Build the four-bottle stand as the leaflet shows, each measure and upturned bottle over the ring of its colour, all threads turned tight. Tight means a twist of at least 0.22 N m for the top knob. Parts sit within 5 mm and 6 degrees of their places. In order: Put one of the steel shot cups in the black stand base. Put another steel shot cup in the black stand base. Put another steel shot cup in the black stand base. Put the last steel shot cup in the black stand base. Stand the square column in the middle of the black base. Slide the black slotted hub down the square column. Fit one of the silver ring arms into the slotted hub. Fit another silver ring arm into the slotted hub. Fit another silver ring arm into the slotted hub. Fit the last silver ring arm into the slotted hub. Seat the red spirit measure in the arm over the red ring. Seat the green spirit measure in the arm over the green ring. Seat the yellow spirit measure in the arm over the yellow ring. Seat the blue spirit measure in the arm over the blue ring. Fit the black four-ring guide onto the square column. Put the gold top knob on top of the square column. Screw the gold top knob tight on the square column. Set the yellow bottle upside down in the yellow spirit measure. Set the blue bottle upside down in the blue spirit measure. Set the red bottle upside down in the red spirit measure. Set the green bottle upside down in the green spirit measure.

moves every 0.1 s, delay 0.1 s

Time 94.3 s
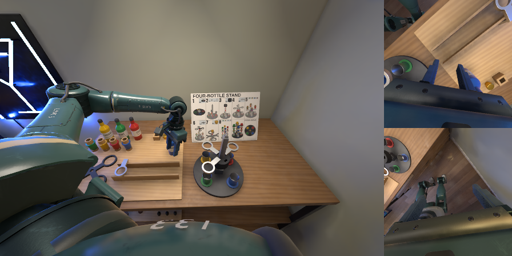C540 R595539257500600500586500449110e609496184 L474616347481597486443500582042e417546334 E530540

L449505497500552500500
L450505497500553500500
L451505497501552500500
L452505497501552499500
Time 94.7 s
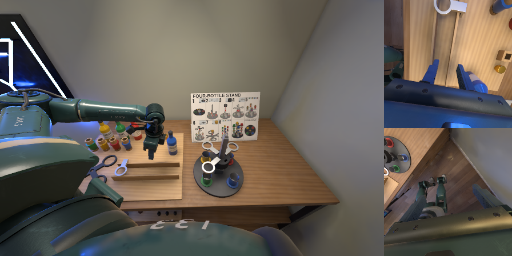C540 R595539257500600500586500449110e609496184 L453618346476597503514501599042e400546322 E530540

L453505497501552499500
L454505497501552499500e464496437
L455505496501551500500e471492436
L456504496501549500500e480483441
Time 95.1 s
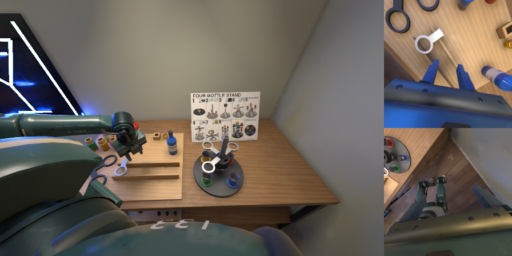C540 R595538257500600500586500449110e609496184 L433620345485597519577500563042e383543299 E530540

L458504496501547500500e489471453
L467508499501536500500e496474473
L479513502501524501500
L490511503501512500500
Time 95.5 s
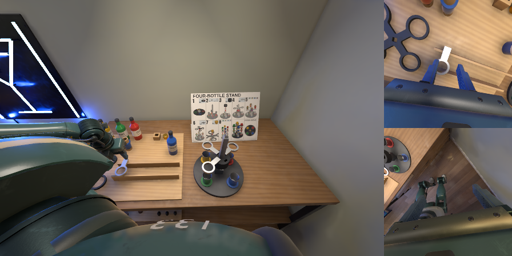C540 R595539257500600500586500449110e609496184 L417623344497597524600500510042e377535279 E530540

L496506501500504500500
hold
hold
hold
hold
